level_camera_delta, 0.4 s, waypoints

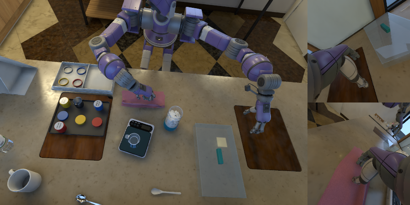R 22 832 510, 1 100 0, 100 -1 3, 46, tips 15 16 124, 24 77 125, 7 77 125, -10 41 66. L 553 747 344, 0 100 0, -13 0 99, 88, tips 15 5 124, 24 -98 126, 7 -98 125, -10 -40 66. Base. Camera 1697, 8 86 50, 100 -9 0

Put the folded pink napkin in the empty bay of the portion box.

R500504500500500500494t500505500i500496500m499496500r500500500 L500500500500500500499t500500500i499500499r500500500 B500500500
